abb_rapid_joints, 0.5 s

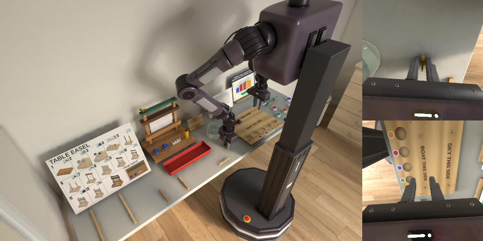R joints 73 13 -131 119 -57 -35 -79, 193 -73 932, 0 -2 -100, 100 0 0, 28. L joints 42 40 -124 96 -22 -40 38, 172 184 774, 0 0 -100, -100 6 0, 14. Torso joints 942. Base. Camera -463 873 1797, 64 -39 -66, -57 -82 -7
T_ROB_R: MoveAbsJ [73.4,13.2,-131.1,118.7,-56.7,-34.6,-78.5], vmax, fine, tool0;
T_ROB_R: g_MoveTo 27.8;
T_ROB_L: MoveAbsJ [42.1,39.9,-124.3,95.6,-21.9,-40.2,38.0], vmax, fine, tool0;
T_ROB_L: g_MoveTo 13.8;
Set_torso [942.5];
Set_base [0.0,0.0,0.0];

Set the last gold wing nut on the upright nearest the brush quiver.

T_ROB_R: MoveAbsJ [73.3,13.2,-131.2,118.6,-56.6,-34.7,-78.6], vmax, fine, tool0;
T_ROB_L: MoveAbsJ [48.6,51.5,-118.2,108.7,-33.2,-40.7,51.3], vmax, fine, tool0;
T_ROB_L: g_MoveTo 0.1;
Set_base [0.0,0.1,0.0];
